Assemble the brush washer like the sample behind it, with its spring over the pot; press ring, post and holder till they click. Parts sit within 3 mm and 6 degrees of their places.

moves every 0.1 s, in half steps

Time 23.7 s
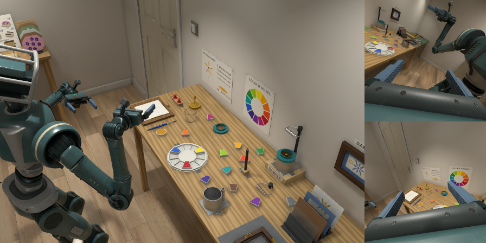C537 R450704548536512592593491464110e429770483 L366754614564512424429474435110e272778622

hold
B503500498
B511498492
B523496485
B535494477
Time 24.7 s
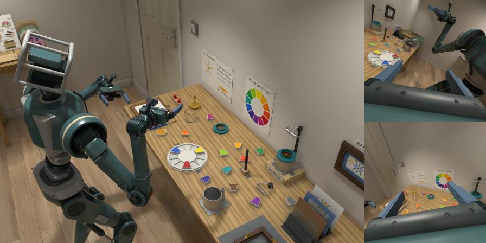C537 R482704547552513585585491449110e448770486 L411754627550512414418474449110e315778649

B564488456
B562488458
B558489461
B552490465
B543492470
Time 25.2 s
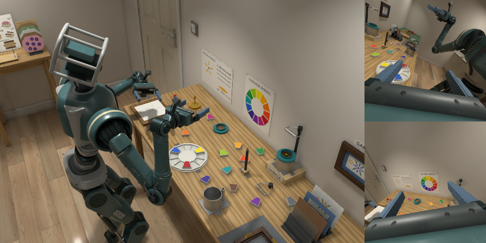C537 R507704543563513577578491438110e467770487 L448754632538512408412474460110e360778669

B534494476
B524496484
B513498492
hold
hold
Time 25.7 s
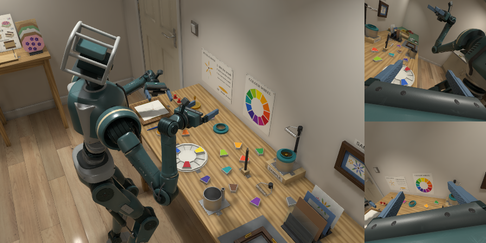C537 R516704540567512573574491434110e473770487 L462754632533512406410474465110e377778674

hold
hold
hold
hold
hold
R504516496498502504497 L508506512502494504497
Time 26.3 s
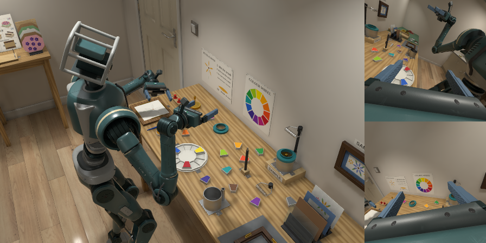C537 R516704540567512573574491434110e473770487 L462754632533512406410474465110e376778674

R508536490494506510489 L517512525504486508491
R513558484489512518500 L527520541508478510500
R517576479487514524492 L534524551510472514494
R519588475485516528500 L538528559511468516500
R521596473485518530492 L538530561511468518494
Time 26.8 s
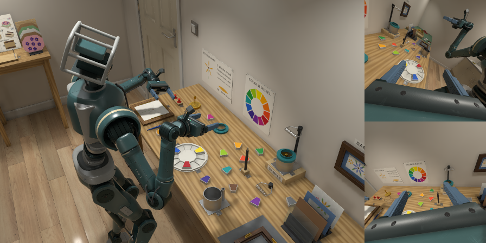C537 R520720536570531564568497427091e465775485 L469759644550523417423468445095e374775677

R521598473483518529500 L538530563511468518500
R519596471483518529491 L538530563511466516493
R519596471483518529500 L538530563511466516500
R517596471485518528491e468510495 L536530563511466518494
R517596471485518528500e472506495 L536530563511466518500
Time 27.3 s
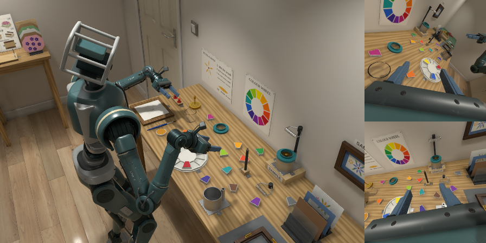C537 R525747528567558545555502416065e454778482 L479768661567541438450464421076e373770682

R517596471483516529495e478502491 L536528563511466518494
R517594471483516529500 L536528563511468516500
R515594472483518529500 L534530565511468516493e520492507
R513586472485518528500 L532530565511466518500
R513576476487514524500e499488482 L532530563511466518494
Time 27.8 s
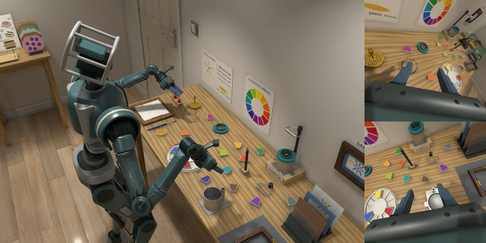C537 R529772520553581525540502409060e450778480 L488776679574558466482467407063e378766685

R509556482489510518500e501486482 L534528565511466516500
R504536488494508510500 L532528565511466516494
R502518494496504504500 L530530565511468518500
L528530565511468518495
L528532563513466518500
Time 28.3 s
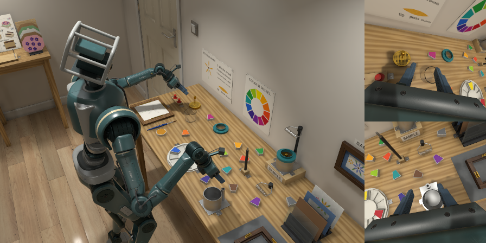C537 R530781517547586517535500406060e450776478 L497784697569572495516477404046e388763686

L528534561513466518500
L526538561511468516500
L524540559511468516500
L520542553511468516500
L519542545509470516500
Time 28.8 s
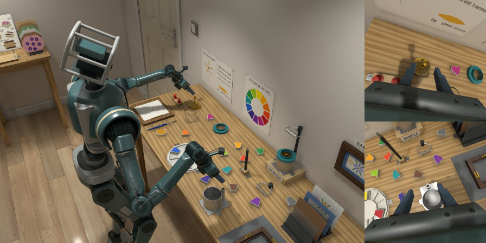C537 R530781517547586517535500406060e450776478 L503795713554581522547493412046e402761683

L513536532508476512500
L507524520506484508500
L502512510
hold
L500502500
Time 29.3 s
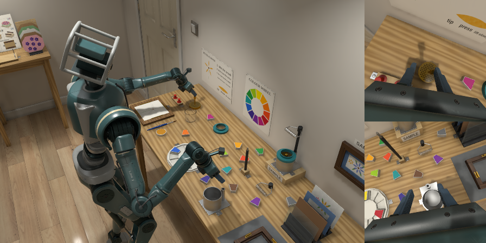C537 R530781517547586517535500406060e450776478 L505800718545584532558500419046e409760680

hold
hold
hold
L508500490
L517502483
L519514481e514494496
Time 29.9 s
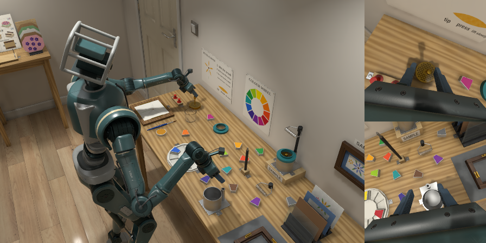C537 R530781517547586517535500406060e450776478 L507801716545584532558500419046e410760679

L517524485500500500490
L508526490
L504522494
L500514498
L500504500
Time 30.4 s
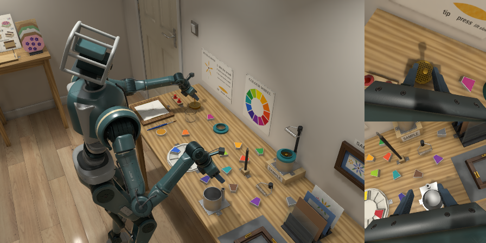C537 R530781517547586517535500406060e450776478 L509806714545584532558500419036e412760678

hold
L500498502500500500464
hold
L500500500
hold
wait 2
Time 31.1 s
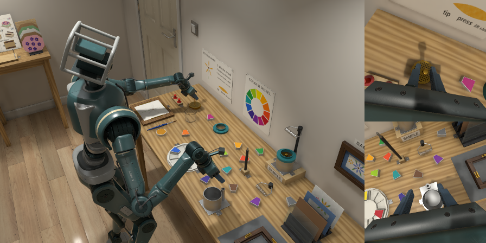C537 R530781517547586517535500406060e450776478 L509806714545584532558500419020e412760678

hold
hold
hold
hold
L500486500
L500468498500502500500
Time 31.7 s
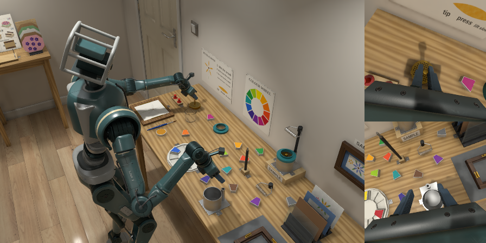C537 R530781517547586517535500406060e450776478 L509805714545584532558500419013e412760678

L500442494500506500500
L499426484500510500500
L497416466500514500500
L494418446500518500500
L492428428500518500500
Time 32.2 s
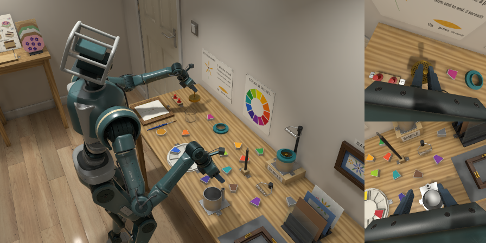C537 R530781517547586517535500406060e450776478 L508786706548583527549500413013e410756683

L493440412500516500500
L491458402500516502500
L489470396500518502500
L490482394500518500500
L492490392500518500500
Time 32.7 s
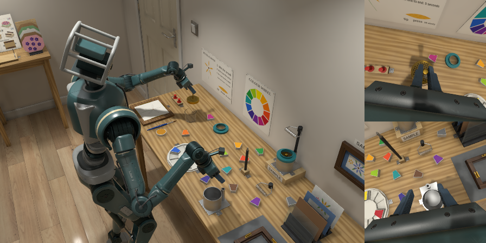C537 R530781517547586517535500406060e450776478 L506775683551584520536500407013e410756682

L492498390500518500500e515522476
L490502392500516500500
L490504392500516500500
L490502392500518500500
L490504392500518500500
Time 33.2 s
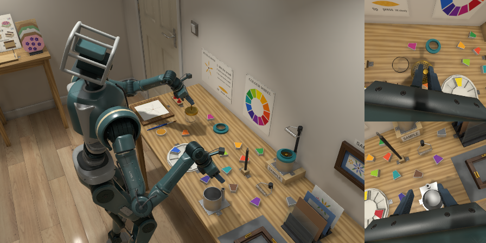C537 R530781517547586517535500406060e451776478 L504775650554583511519500402013e414761675

L492504392500516500500e527502473
L492504392500516502500e531494477
L490504394500518502500e533498471
L490504394498518500500e535494471
L490504392498518500500e537486471
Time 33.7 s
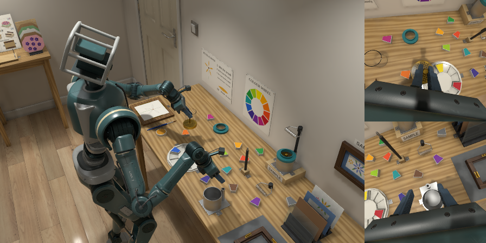C537 R530781517547586517535500406060e451776478 L501776621555584502503500400013e423761668

L490504392500516500500e539488463
L490504392500516500500e543480461
L490504392500518500500e541482457
L488504394500518500500
L488504394500516500500
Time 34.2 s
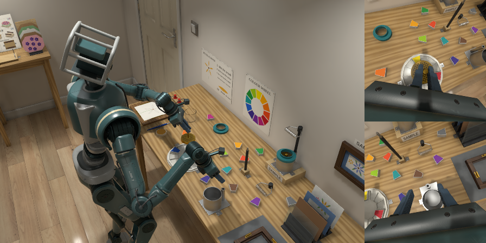C537 R530781517547586517535500406060e451776478 L498777591555583493487500401013e434757656

L489504396500516500500
L491502406500516500500e532480449
L491502422498514500500e529472461
L494502444498510500500
L495502464
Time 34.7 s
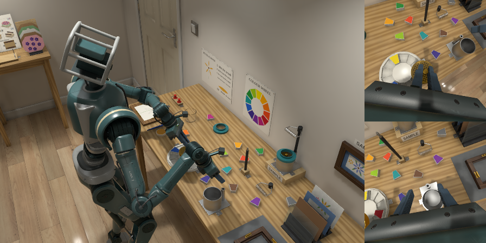C537 R530781517547586517535500406060e451776478 L496778568553584486475500403013e442753643

L499498484500502500500
L500500496
hold
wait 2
B500499500
B500496500
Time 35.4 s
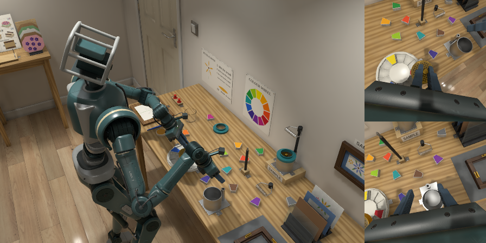C537 R530781517547586517535500406060e451776477 L496778566553583486474500404013e442753641

B500491500
B500486501
B500482501
B500478501
B501474501
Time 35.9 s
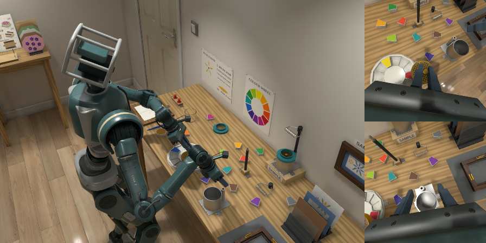C537 R534781511547586517535499406060e455776471 L500778559553583486474500403013e446753634

B501471501
B501469501
B501466501
B501464501
B500463502
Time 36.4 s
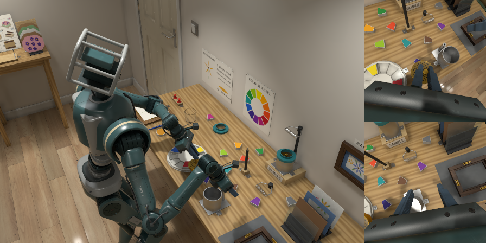C537 R542781498547586518536500407060e464776456 L507778546553583486474500403013e454753619

B500463502
B501463501
B501464501
B501465502
B501467502
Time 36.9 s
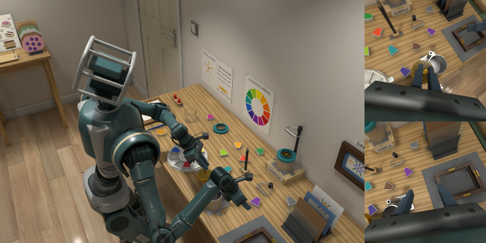C537 R553781479547586518536500407060e474776439 L518778527553584486475500403012e464753602

B501469501
B501471501
B500475501
B500479501
B500483500
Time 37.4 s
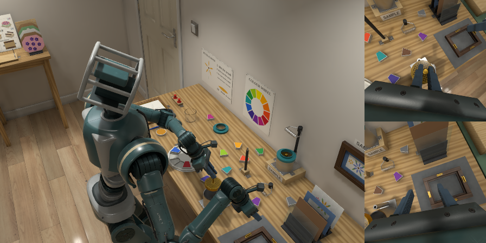C537 R561781467547586518537500407060e482776426 L526778515553584487475500403012e471753589

B501487500
B500491500
hold
hold
hold
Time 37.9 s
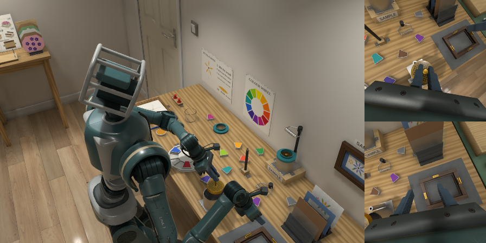C537 R563781463547586518537500407060e484776422 L528778511553584487475500403012e473753586

hold
hold
hold
hold
L500512502
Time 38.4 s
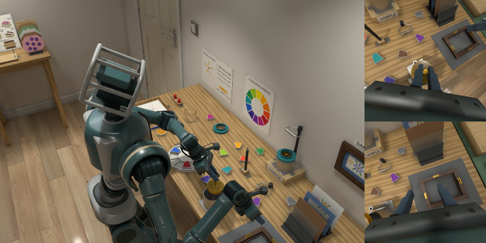C537 R563781464547586518537500407060e484776423 L528778511553583486475500403012e473753586

L500522504
L502526506
L502522504
L500512502
hold
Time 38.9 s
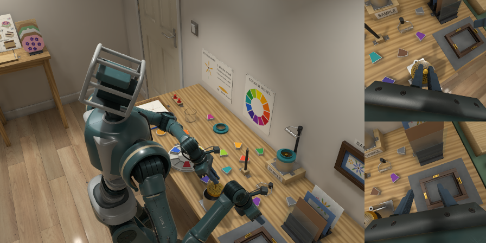C537 R563781464547586518537500407060e484776422 L528783512553584486475500403012e471755587

L500500500
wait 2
L492502498
L484506493
L484510493
L488510496
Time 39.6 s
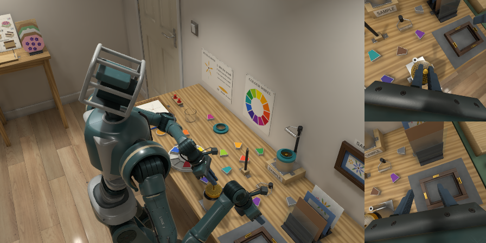C537 R563781464547586518537500407060e484776422 L525784511553583486475500403012e471757587

L494510498
L498512500
L500514500
L500516500
hold
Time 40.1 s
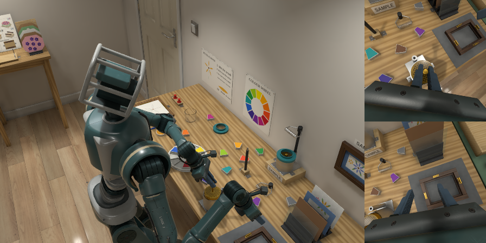C537 R563781464547586518537500407060e484776422 L525788511553584486475500403012e470758587

hold
hold
L500510500
L502522500
L502538500
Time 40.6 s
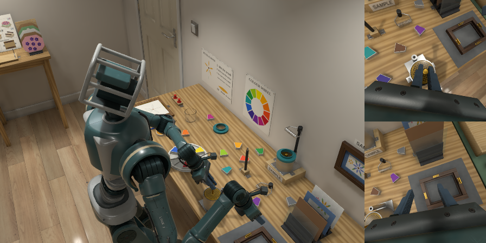C537 R563781464547586518537500407060e484776422 L525792511553584486475500403012e469759587

L500548500
L500552500
L500548500
L500536500
L500524502
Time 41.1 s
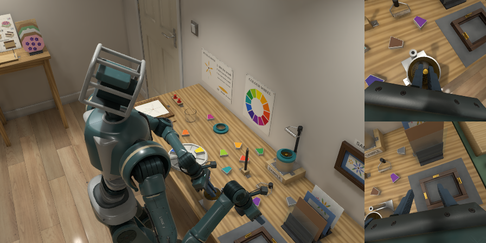C537 R563781464547586518537500407060e484776422 L525803511553584487475500403012e466764587

L500512500
hold
hold
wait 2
L500502500500500500514
hold
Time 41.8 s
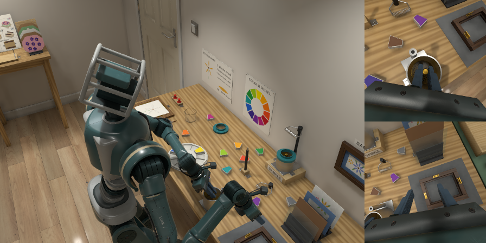C537 R563781464547586518537500407060e484776422 L525804511553583486475500403013e465764587

hold
hold
hold
hold
L500484500
L500466502500500500503
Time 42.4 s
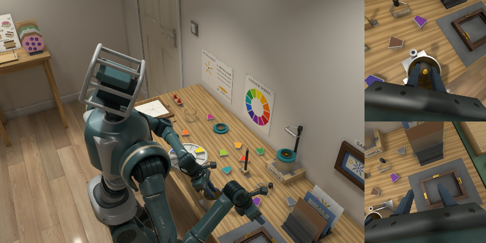C537 R563781464547586518537500407060e484776422 L525802511553583486475500403028e465764587

L502446512500498500500
L505440530500494500505
L510456562500488500500
L515482593500484500505
L516500607500484500500
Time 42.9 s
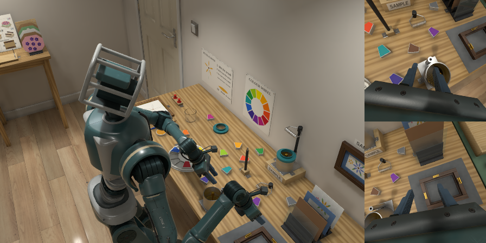C537 R563781464547586518537500407060e484776422 L527792527554583491485500401039e465760596

L516506609500484500506
L518508609500482500500
L518508609500482500505
L516508609500484500500
L516508609500484500505
